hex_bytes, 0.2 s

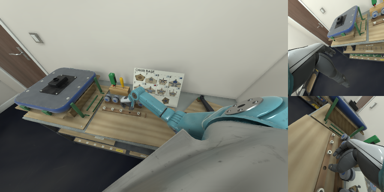R -132 615 431, 1 100 -1, -88 1 47, 31, tips 15 24 124, 21 70 125, 4 70 125. L -537 370 -37, 0 100 0, 56 0 -83, 96, tips 15 12 123, 21 -106 124, 4 -106 125. Base. Head -34 48. Camera 719, 0 74 67, 100 0 0

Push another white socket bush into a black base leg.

850A008267F97EA71AABE800800800800800800800800800800800800800800800000800800800800800800800800800800800800800800
